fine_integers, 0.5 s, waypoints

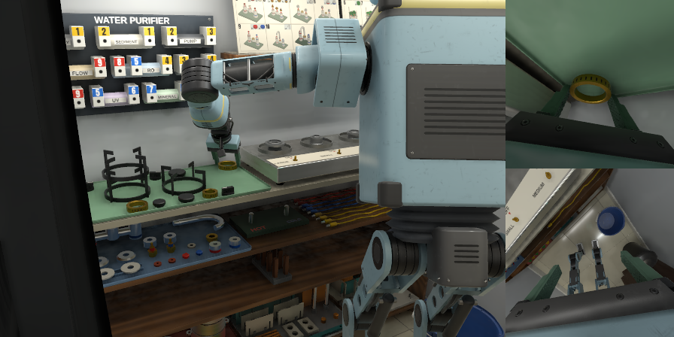R 310 -97 1053, 1 0 -100, 0 -100 0, 110. L 457 542 806, 49 -10 -86, 20 98 0, 70. Base. Camera -1009 421 1287, 95 2 -33, 2 -100 1
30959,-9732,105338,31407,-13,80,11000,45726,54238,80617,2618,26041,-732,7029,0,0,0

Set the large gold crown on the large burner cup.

30960,-9740,105241,31415,-7,22,11000,44302,50829,87449,2651,26072,-837,6415,-25,19,0
